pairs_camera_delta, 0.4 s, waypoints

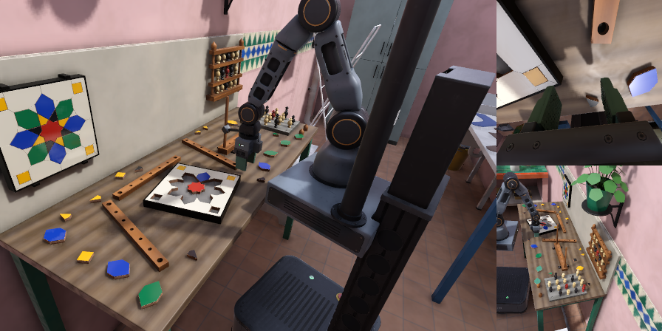R -10 -11 1016, -11 86 49, 45 -40 80, 56. Base. Camera 561, 10 -86 -50

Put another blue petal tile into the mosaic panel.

position x=+77 y=-39 z=+72 rotation rx=-1.8 ry=+20.7 rz=+11.7 grip=+1
